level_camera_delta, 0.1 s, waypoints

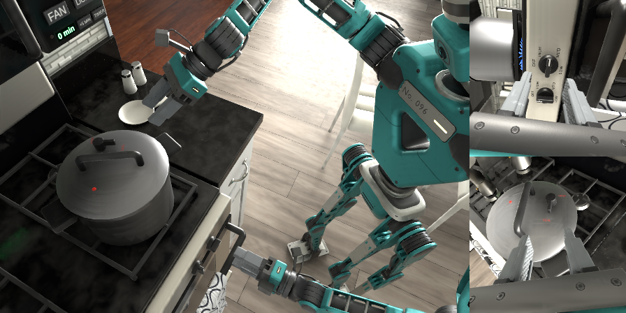R -156 463 477, -71 64 -30, -39 0 92, 46. L 39 817 288, -89 0 46, -4 100 -8, 46. Camera 1664, 3 79 61, 100 -4 0

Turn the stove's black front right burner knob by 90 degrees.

done
